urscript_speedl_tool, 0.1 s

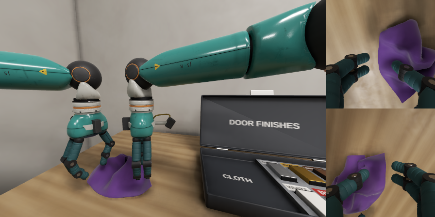R -53 189 264, 0 100 -1, 14 -1 -99, 36, tips 0 -27 146, 12 26 146, -12 25 146. L -190 194 273, 0 100 1, 52 -1 86, 36, tips 0 27 146, 12 -26 146, -12 -26 146. Base. Camera 266, 0 14 99, 100 0 0

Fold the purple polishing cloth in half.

speedl(in_tool([0.014, 0.001, 0.109, -0.01, 0.00, 0.03]), a=5) # right
rq_move(182) # right
set_thumb([0.000, 0.000, 0.000]) # right
set_index([0.000, 0.000, 0.000]) # right
set_middle([0.000, 0.000, 0.000]) # right
speedl(in_tool([-0.004, 0.006, 0.110, 0.03, -0.02, 0.10]), a=5) # left
rq_move(182) # left
set_thumb([0.000, 0.000, 0.000]) # left
set_index([0.000, 0.000, 0.000]) # left
set_middle([0.000, 0.000, 0.000]) # left
set_base([0.000, 0.000, 0.00])
